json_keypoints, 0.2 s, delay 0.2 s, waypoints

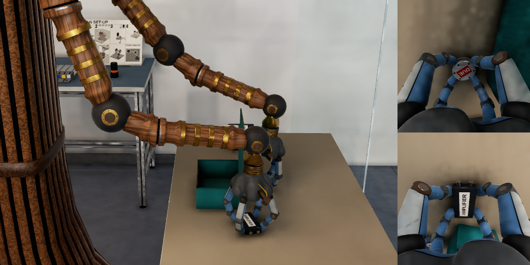R 635 -212 822, -3 8 -100, -89 45 6, 68, tips 0 -44 178, 45 3 178, 3 43 177, -43 -3 177. L 691 68 822, -12 0 -99, -70 -71 9, 49, tips 0 35 178, 35 0 178, 0 -34 178, -34 0 178. Base. Camera 518 -1684 1702, -3 93 -37, 100 3 0
{"right": {"points": [637.7, -221.9, 941.5, 673.8, -231.8, 819.3, 595.3, -192.4, 824.5], "thumb": [0.0, -44.2, 177.7], "index": [45.1, 3.3, 177.7], "middle": [3.3, 43.5, 177.2], "ring": [-43.3, -3.1, 177.0]}, "left": {"points": [706.3, 68.5, 940.8, 667.2, 43.7, 824.8, 715.6, 93.1, 818.7], "thumb": [0.0, 35.0, 177.9], "index": [34.9, -0.3, 178.1], "middle": [-0.3, -34.0, 177.7], "ring": [-33.9, 0.1, 177.7]}, "base": [0.0, 0.0, 0.000]}

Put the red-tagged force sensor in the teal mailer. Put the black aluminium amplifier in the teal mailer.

{"right": {"points": [636.7, -221.2, 943.4, 667.2, -228.1, 822.0, 601.9, -195.2, 825.7], "thumb": [0.0, -32.7, 173.6], "index": [27.1, -12.0, 170.7], "middle": [-7.7, 29.4, 172.2], "ring": [-29.3, 10.1, 172.1]}, "left": {"points": [706.7, 68.8, 941.8, 672.6, 49.3, 825.1, 710.8, 88.2, 820.3], "thumb": [0.0, 22.9, 172.6], "index": [14.8, -0.2, 169.1], "middle": [-0.1, -16.4, 169.7], "ring": [-14.6, 0.0, 168.8]}, "base": [-0.1, 0.2, 0.000]}
